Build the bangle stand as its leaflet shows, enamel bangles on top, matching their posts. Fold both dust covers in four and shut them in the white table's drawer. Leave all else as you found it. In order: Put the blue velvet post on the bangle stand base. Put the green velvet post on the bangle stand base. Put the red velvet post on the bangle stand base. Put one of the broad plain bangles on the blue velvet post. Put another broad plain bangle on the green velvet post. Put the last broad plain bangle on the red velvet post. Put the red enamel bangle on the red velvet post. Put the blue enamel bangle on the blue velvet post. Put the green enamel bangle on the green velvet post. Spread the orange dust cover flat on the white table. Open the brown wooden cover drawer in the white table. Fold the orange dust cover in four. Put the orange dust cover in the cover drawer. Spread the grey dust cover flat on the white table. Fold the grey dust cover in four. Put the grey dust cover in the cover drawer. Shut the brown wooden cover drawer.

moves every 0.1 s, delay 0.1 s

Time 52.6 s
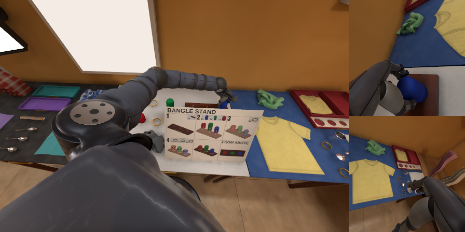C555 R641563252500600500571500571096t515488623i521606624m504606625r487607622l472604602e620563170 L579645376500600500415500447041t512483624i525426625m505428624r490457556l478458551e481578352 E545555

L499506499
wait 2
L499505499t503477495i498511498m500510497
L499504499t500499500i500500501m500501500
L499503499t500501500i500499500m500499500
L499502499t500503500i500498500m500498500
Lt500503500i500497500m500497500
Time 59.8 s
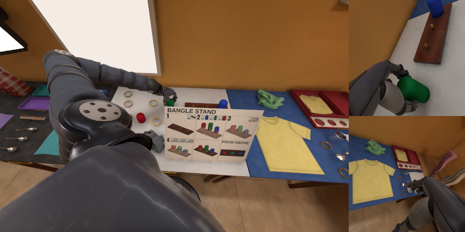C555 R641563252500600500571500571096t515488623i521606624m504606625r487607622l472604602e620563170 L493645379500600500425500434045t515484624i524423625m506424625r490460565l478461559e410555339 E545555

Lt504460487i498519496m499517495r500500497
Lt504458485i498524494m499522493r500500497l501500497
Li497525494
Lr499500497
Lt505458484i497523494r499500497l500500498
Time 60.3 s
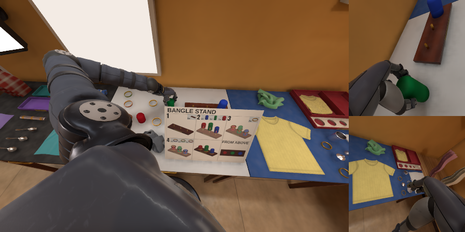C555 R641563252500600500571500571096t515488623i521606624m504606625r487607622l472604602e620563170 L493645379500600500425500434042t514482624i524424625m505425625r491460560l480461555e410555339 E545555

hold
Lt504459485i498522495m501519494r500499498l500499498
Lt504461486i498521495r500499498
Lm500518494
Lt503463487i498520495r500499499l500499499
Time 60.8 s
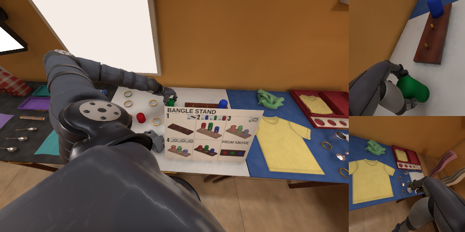C555 R641563252500600500571500571096t515488623i521606624m504606625r487607622l472604602e620563170 L493645379500600500425500434042t515482624i524424625m506425625r490459557l479460552e410555339 E545555

Lt503464488m500518494
Li498519496m500517495r500498499
hold
L500495500t503465489l500499499
L500486500t503466489
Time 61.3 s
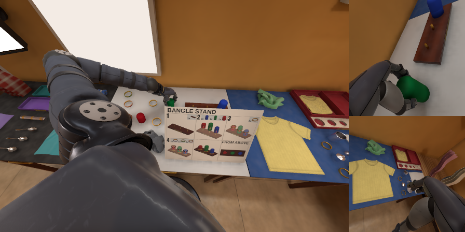C555 R641563252500600500571500571096t515488623i521606624m504606625r487607622l472604602e620563170 L493645378500600500425500434042t514482624i524423625m506425625r490458556l478459551e409555338 E545555

L502475500
L505467499500501500500
L513467500
L525473500500501500500
L533481501500502500500
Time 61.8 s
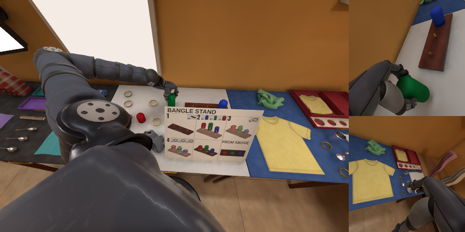C555 R641563252500600500571500571096t515488623i521606624m504606625r487607622l472604602e620563170 L497630379500600500425500434042t514482624i524424625m506425625r490457556l478458551e409553338 E545555

L537486501
L539491500500501500500e525509519
L539496500500501499500e529508519
L539498500500501499500
L539500499500501500500
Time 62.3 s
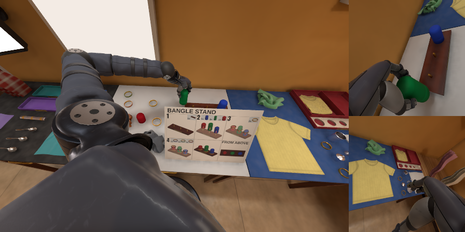C555 R641564252500600500571500571096t515488623i521606624m504606625r487607622l472604602e620563170 L520625379500600500423500437042t514482624i524424625m506425625r490457556l478458551e423559348 E545555

L540500499500501500500
L540500499500501500500
L539500498500502500500
L539500498
L536503499
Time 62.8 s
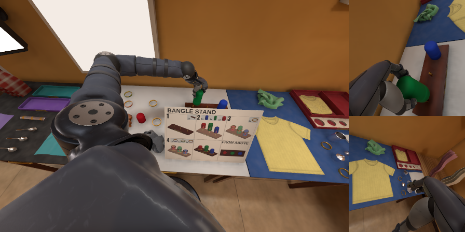C555 R641564252500600500571500571096t515488623i521606624m504606625r487607622l472604602e620563170 L540626378500600499421499439042t514482624i524424625m506425625r490457556l478458551e443565355 E545555

L533506499501501499500e530506505
L526507499e526503504
L518506499e518503502
L510504499e510505500
L504501499500501500500
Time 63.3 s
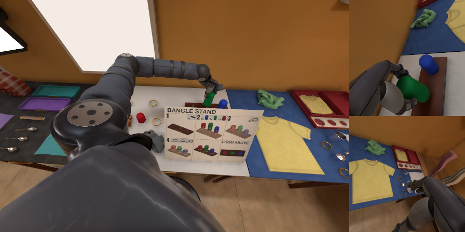C555 R641563252500600500571500571096t515488623i521606624m504606625r487607622l472604602e620563170 L555629377501600500420500439042t514482624i524424625m506425625r490457556l478458551e455568356 E545555

hold
hold
hold
L500501500
L500503500
L500505500
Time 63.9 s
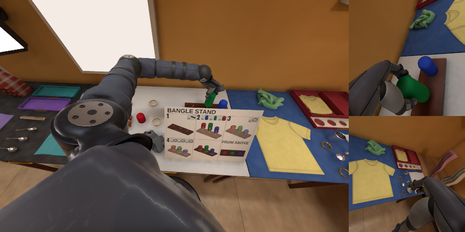C555 R641564252500600500571500571096t515488623i521606624m504606625r487607622l472604602e620563170 L555629378500600500420500440042t514482624i524424625m506425625r490457556l478458551e456568356 E545555

L499505500
L499505500
L500505500
L500504500
L500504500
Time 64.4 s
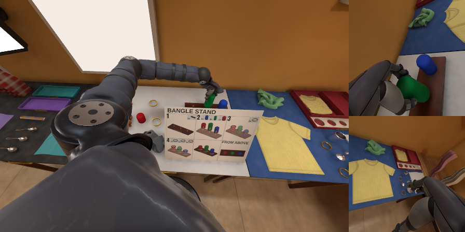C555 R641563252500600500571500571096t515488623i521606624m504606625r487607622l472604602e620563170 L555632377500600500420500440042t514482624i524424625m506425625r490457556l478458551e456570356 E545555

L499505500
L499505500
L500505500
L500505500
L500506500
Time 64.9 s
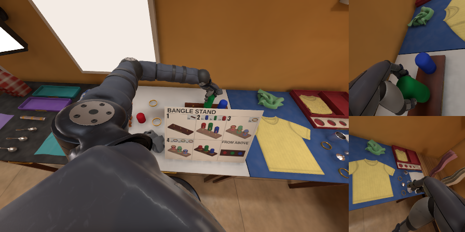C555 R641563252500600500571500571096t515488623i521606624m504606625r487607622l472604602e620563170 L555635378500600500420500440042t514482624i524424625m506425625r490457556l478458551e456571356 E545555

L500505500
L500504500
L500504500501500500500
L500505500
L500506500
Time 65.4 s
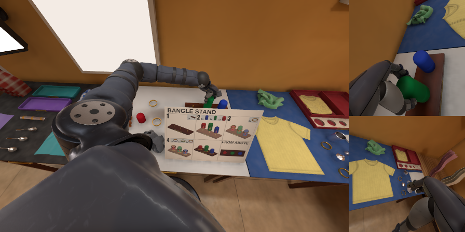C555 R641563252500600500571500571096t515488623i521606624m504606625r487607622l472604602e620563170 L555638378500600500420500440042t514482624i524424625m506425625r490457556l478458551e457572356 E545555

L501506500
L501505500
L500504500
L500505500
L500506501
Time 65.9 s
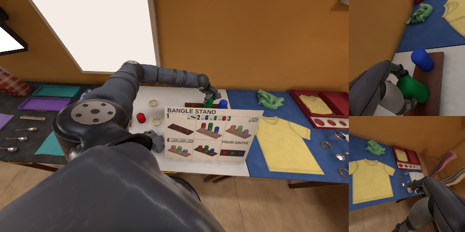C555 R641563252500600500571500571096t515488623i521606624m504606625r487607622l472604602e620563170 L555640378500600501420501440042t514482624i524424625m506426625r490457556l478458551e457574356 E545555

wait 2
Lt504463489
L499507501
L499509501
L499510501
L499511501
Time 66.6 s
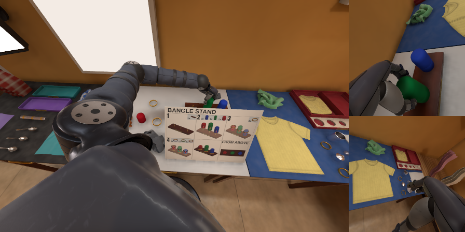C555 R641563252500600500571500571096t515488623i521606624m504606625r487607622l472604602e620564171 L556641378501600501420501440042t514483624i524425625m506426625r490457556l478458551e458574356 E545555

hold
L499511501
Lt504462488i497519496
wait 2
L500505502t502480496i499510499m500509498
L499507501t501500500i501500500m500501500
L499506501t500502500i500499500m500499500
L499503500t500502500i500497500m500497500
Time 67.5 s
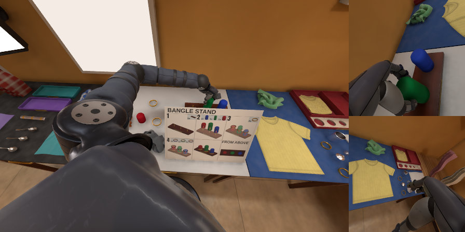C555 R641563252500600500571500571096t515488623i521606624m504606625r487607622l472604602e620563170 L556641378501600501420501440046t514486624i524424625m505426625r490457556l478458551e457574355 E545555

L499501500t500502500i500496500m500496500
L499497500t500507500i500492500m500492500r500501502l500501501
Lt501513500i500486500m500485500r500503503l501503503
Lt501510500i500490500m501488500r500502506l500501504
Lr500501504l500501503
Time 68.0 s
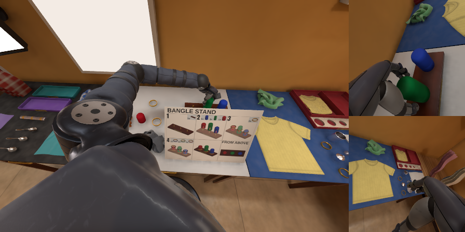C555 R641563252500600500571500571096t515488623i521606624m504606625r487607622l472604602e620563170 L555640378500600500420500440071t515497624i524410626m506411625r490460559l478460553e457574355 E545555

Lt500501500r500500503l500501506
Lr500500502
Lt500499500r500500502
Lr500500502
Lr500500502
L500499500r500500502
L500491500500499500500l501500500
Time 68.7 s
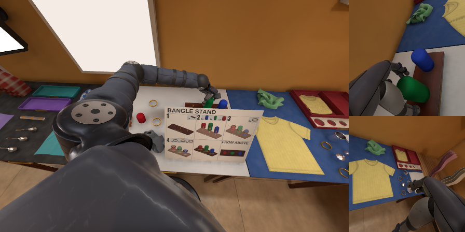C555 R641563252500600500571500571096t515488623i521606624m504606625r487607622l472604602e620563170 L555640378500600500420500440073t515497624i524410626m506409625r490460565l478461559e457574355 E545555

L500481500500498500500
L498471500500497500500
L495466500500497500500
L485471501499497500500
L475479501499496500500
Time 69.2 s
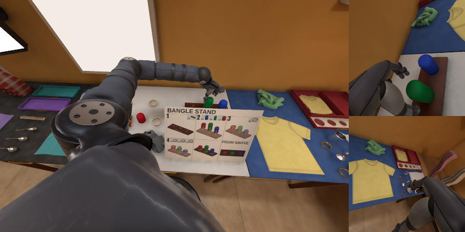C555 R641564252500600500571500571096t515488623i521606624m504606625r487607622l472604602e620563170 L553627378501600501423501437073t515497624i524410626m506409625r490460565l479461559e452568356 E545555

L467489502500496500500
L463496503500496500500
L462500503500496501500e467489493
L462501502500496501500
L463500502499496500500
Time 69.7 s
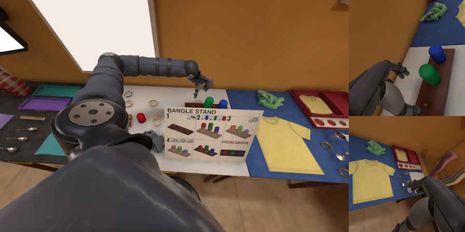C555 R641563252500600500571500571096t515488623i521606624m504606625r487607622l472604602e620563170 L534623379500600501428500431073t515497624i524410626m506409625r490460565l479461559e435563353 E545555

L462500502499497500500
L461501502500497500500
L462501502500497500500
L462500501500497501500
L462500501499497501500
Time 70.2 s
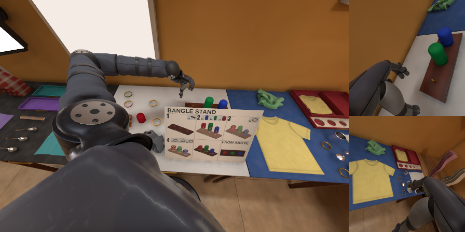C555 R641563252500600500571500571096t515488623i521606624m504606625r487607622l472604602e620563170 L513623380500600500433500426073t515497624i524410626m506409625r490460565l479461559e417557344 E545555

L462501500499497500500
L462501499500497500500
L462500498500497500500
L462500497500496500500
L463501495500496500500
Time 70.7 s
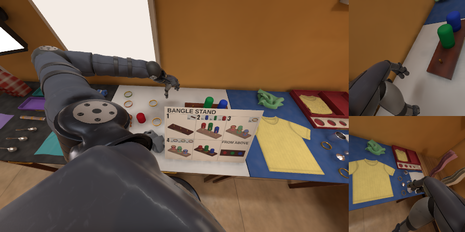C555 R641563252500600500571500571096t515488623i521606624m504606625r487607622l472604602e620563170 L492623380500600500437500422073t515497624i524410626m506409625r490460565l479461559e403549332 E545555

L463501493499496500500
L463504490499496500500e482485475
L465506488500496501500e483487475
L467509486500496500500e487489477
L467512485500496500500e488489477
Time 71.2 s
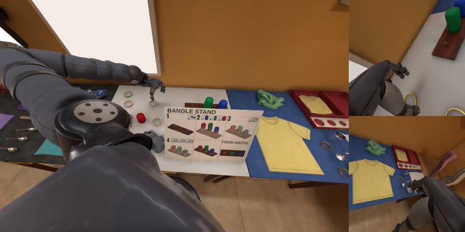C555 R641564252500600500571500571096t515488623i521606624m504606625r487607622l472604602e620563170 L471625374500600500444500417073t515497624i524410626m506409625r490460565l479461559e393541319 E545555

L469514483500497500500e489491478
L470515482499497500500e490493479
L471515481499497500500e490497478
L473516480500497500500e490500477
L476515481500497500500
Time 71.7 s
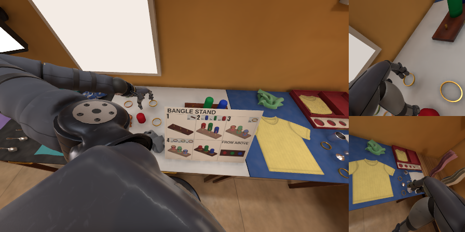C555 R641564252500600500571500571096t515488623i521606624m504606625r487607622l472604602e620564170 L454634365500600500449500414073t515497624i524410626m506409625r490460565l479461559e387538306 E545555

L479514483500497501500
L484511487
L490507491500499500500
L495503495
hold
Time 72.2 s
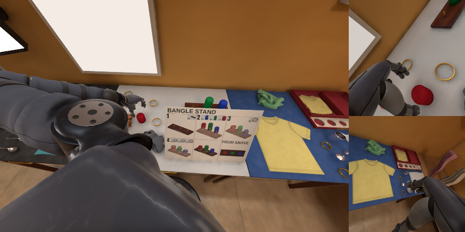C555 R641563252500600500571500571096t515488623i521606624m504606625r487607622l472604602e620563170 L445639357500600500452500412073t515497624i524410626m506409625r490460565l479461559e384540298 E545555

L500500500
hold
L499501500
L499505500
L500509500
L500513501
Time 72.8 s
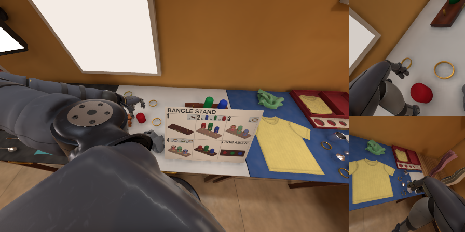C555 R641563252500600500571500571096t515488623i521606624m504606625r487607622l472604602e620563170 L445641357500600500452500412073t515497624i524410626m506409625r490460565l479461559e384542299 E545555

L500517500
L500519500
L499519500500499500500
L500517500
L500515500
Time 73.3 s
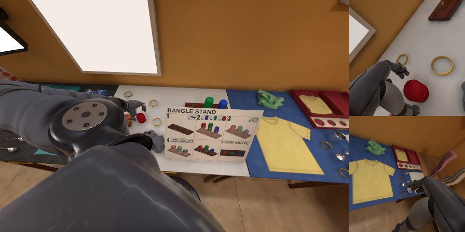C555 R641563252500600500571500571096t515488623i521606624m504606625r487607622l472604602e620563170 L445651357500600500453500412073t515497624i524410626m506409625r490460565l479461559e384550301 E545555

L500511500
L500507500
L500504499
hold
hold
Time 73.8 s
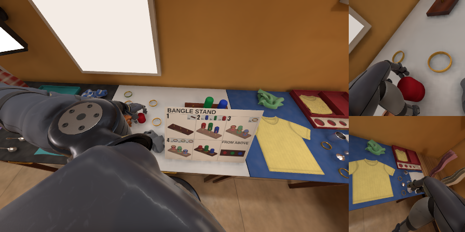C555 R641563252500600500571500571096t515488623i521606624m504606625r487607622l472604602e620563170 L445655357500600500453500412073t515497624i524410626m506409625r490460565l479461559e385553301 E545555

hold
Lt500491500i500508500m500509500
Lt500487500i500511500m500512500
Lt500488500i500511500m500512500
Lt500489500i500512500m500512500
Lt500490500i500511500m500510500
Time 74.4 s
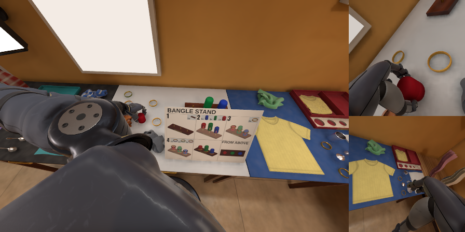C555 R641563252500600500571500571096t515488623i521606624m504606625r487607622l472604602e620563170 L445655357500600500453500412047t515484624i524422626m506423625r490460565l479461559e385553301 E545555

Lt500503500i500501500m500501500
Lt501485497i499507498m500505498r500500499l500500499
Lt503468491i498514496m499512495r500500497l500500498
Lt505456485i497521494m499519493l501500497
Lt505459486i497522495r500500497
Lt505458485i497525494m500521493r500500497l501499497
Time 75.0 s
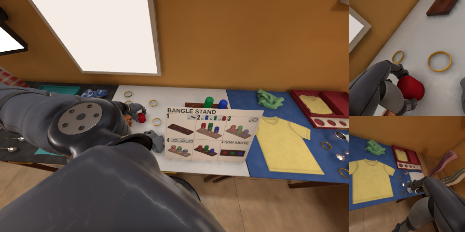C555 R641563252500600500571500571096t515488623i521606624m504606625r487607622l472604602e620563170 L445655357500600500453500412042t515482624i524424625m506426625r491460563l479461557e385553301 E545555

hold
Lr500500497l500500498
Lt504459485i498523494m500519493r499500497l500500498
Lt504461487i498522495m500517494l500500498
Lt504463488i497520495m500516495r500499498l500499498
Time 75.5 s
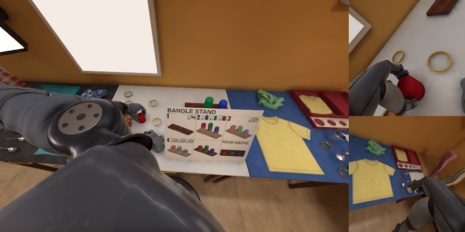C555 R641563252500600500571500571096t515488623i521606624m504606625r487607622l472604602e620563170 L445655357500600500453500412041t515482624i525425626m506427625r490460558l479460553e385553301 E545555

Lt504465489m500515495
Lt503467490i497519495l500499499
Lt503468491i498518496m500514496r499499499l500499499
hold
Lt503469491r499499499l500499499
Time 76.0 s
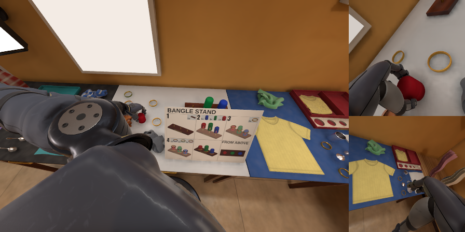C555 R641563252500600500571500571096t515488623i521606624m504606625r487607622l472604602e620563170 L445655357500600500453500412042t515482624i525425625m506427625r490458556l478459551e385553301 E545555

Lr500498499
Li497517496
L500495500
L500486500499501500500t504467491i497519496m499515495
L502478501
L505472504500502500500t504466490
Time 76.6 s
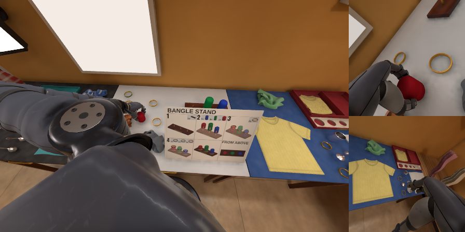C555 R641563252500600500571500571096t515488623i521606624m504606625r487607622l472604602e620563170 L446648358500600499452499412042t515482624i524424626m505427625r490457556l478458551e385548301 E545555

L511473510500502500500
L520480517500502500500
L526487521500502500500
L528491523500502500500
L529492523
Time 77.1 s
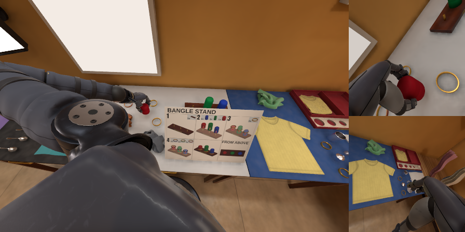C555 R641563252500600500571500571096t515488623i521606624m504606625r487607622l472604602e620563170 L458639368500600499449499414042t515482624i524424626m505427625r490457556l478458551e389542312 E545555

L529493521501501500500
L530494519501502500500
L531495519
L532496516500502500500
L534497512500502500500
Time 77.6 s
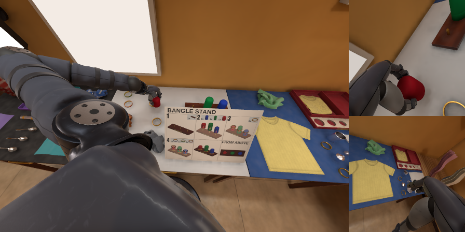C555 R641563252500600500571500571096t515488623i521606624m504606625r487607622l472604602e620563170 L474636377500600499446499416042t515482624i524424626m505427625r490457556l478458551e398547326 E545555

L536497508
L537497506501502500500
L536498504t502466490i498520495m501515495
L536498502500502500500
L537498501500502500500
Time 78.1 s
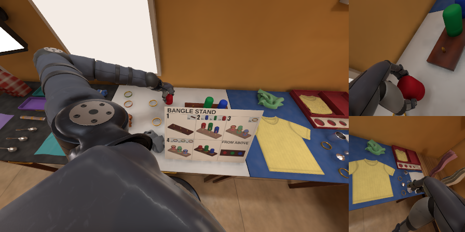C555 R641563252500600500571500571096t515488623i521606624m504606625r487607622l472604602e620563170 L494635380500600499443499418042t514482624i524424626m506427625r490457556l478458551e409554339 E545555

L537498501500502500500
L537499500
L537500499501502500500e528506518
L537501499t504467491i498519496
L536503499500502500500
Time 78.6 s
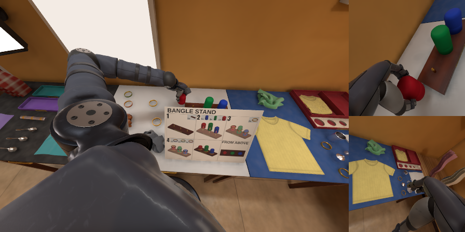C555 R641563252500600500571500571096t515488623i521606624m504606625r487607622l472604602e620563170 L515635380499600500441500420042t513482624i524425626m506427625r490457556l478458551e425559349 E545555

L534505498
L530506498500501500500
L525506497t505468491i497518496m499514496
L518504498501501500500
L510502499
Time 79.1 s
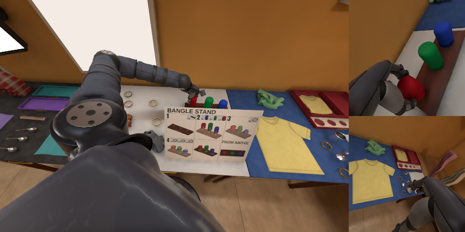C555 R641564252500600500571500571096t515488623i521606624m504606625r487607622l472604602e620563170 L530639379499600500439499421042t514483624i524425626m506427625r490457556l478458551e439563354 E545555

L504501499500501499500
hold
hold
hold
L499501500
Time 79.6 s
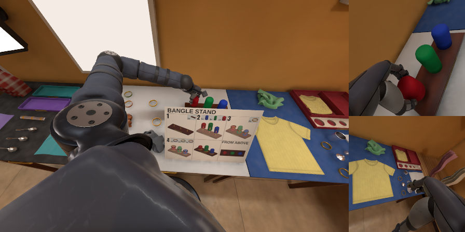C555 R641564252500600500571500571096t515488623i521606624m504606625r487607622l472604602e620563170 L531639379500600500438500422042t514483624i524425626m505427625r490457556l478458551e439564354 E545555

L499503500
L499505501
L499505500
L500505500
L500505501
